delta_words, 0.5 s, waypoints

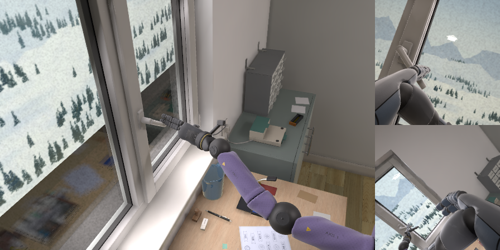R 680 535 916, -94 7 -35, -34 5 94, 83, tips 17 -11 104, 26 92 107, 7 92 107. L -45 688 987, -20 34 92, 92 40 5, 83, tips 17 11 104, 26 -126 89, 7 -126 89. Camera 1999, -3 58 82, 100 5 0

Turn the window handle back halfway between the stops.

R left 1 away 1 tipaway 0 L left 8 down 19 near 5 tipnear 2 ccw 2 tipright 2t500500500i500493489m500493489
